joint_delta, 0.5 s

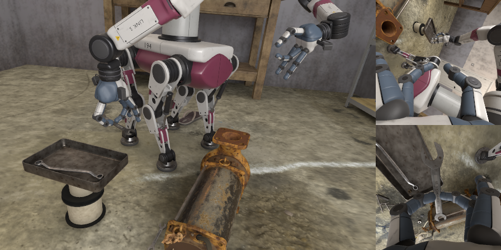R joints 92 15 -28 99 -43 56 -63, 231 -466 338, -6 6 -100, -10 99 7, 6, tips 0 -14 129, 23 79 145, 0 10 131, -23 77 145. L joints 82 37 101 90 127 60 -87, 501 7 581, -45 -81 -37, -2 -41 91, 21, tips 0 20 145, 23 -103 129, 0 -19 146, -23 -102 129. Torso joints 9. Camera 851 -818 660, -61 68 -41, 72 69 7

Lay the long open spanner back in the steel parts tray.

R318537478300557528381494t500503498i500500500m500493496r500500500 L500500500500500500499499t500500500i500500500m500500500r500500500
